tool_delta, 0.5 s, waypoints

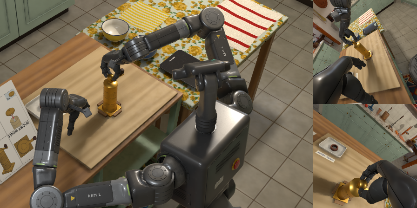R -43 1371 1444, 0 100 0, -73 0 69, 18, tips 14 30 124, 24 64 125, 5 63 125, -10 42 57, -22 41 52. L -142 1338 1176, 1 100 0, -40 0 -92, 94, tips 15 7 125, 24 -101 125, 6 -102 126, -10 -40 66, -21 -39 59. Base. Camera 1571, 7 72 69, 100 -9 0

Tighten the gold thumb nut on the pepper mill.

R501501498499500630485t504512496i499495499m500493498r500500499l500500499 L500500500500500500501t500500500i500500501m500500500r500500500l500500499 B500500500
